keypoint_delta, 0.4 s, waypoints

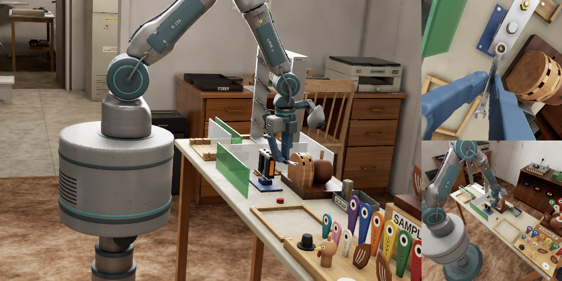R 270 538 1779, 7 100 3, 86 -8 50, 9. Base. Camera 658, 2 26 96, 100 -7 0

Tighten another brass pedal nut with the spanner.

R494501498506500504493501490 B500500500
